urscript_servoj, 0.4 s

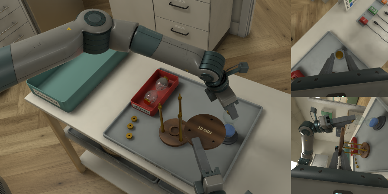R joints 14 16 -19 95 -81 50 16, 616 0 219, 36 93 0, 0 0 -100, 10. L joints 84 13 -105 63 -102 57 -138, 811 59 173, 33 -8 -94, -25 -97 0, 43. Torso joints 860. Base. Camera 309 -376 1015, 27 60 -76, 84 -52 -11
servoj([0.2422, 0.2768, -0.3360, 1.6543, -1.4158, 0.8647, 0.2845]) # right
rq_move(234) # right
servoj([1.4589, 0.2347, -1.8327, 1.1056, -1.7874, 0.9900, -2.4035]) # left
rq_move(170) # left
set_torso([0.860])
set_base([0.000, 0.000, 0.0000])

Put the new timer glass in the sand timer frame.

servoj([0.2420, 0.2759, -0.3352, 1.6537, -1.4141, 0.8651, 0.2814]) # right
rq_move(255) # right
servoj([1.4581, 0.2327, -1.8318, 1.1001, -1.7846, 0.9908, -2.4081]) # left
rq_move(194) # left
set_base([0.000, 0.000, 0.0001])
